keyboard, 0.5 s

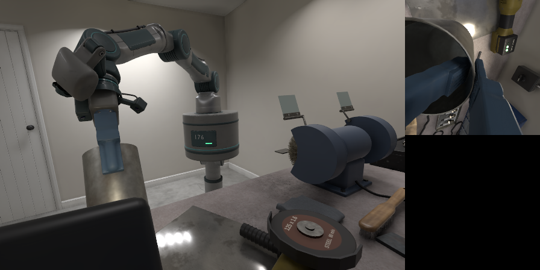R -159 104 307, 24 84 -49, 38 -54 -75, 5. Camera 314, -1 19 98, 100 6 0

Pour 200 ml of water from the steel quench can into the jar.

> a13 f1 w24 k10 l5 x5
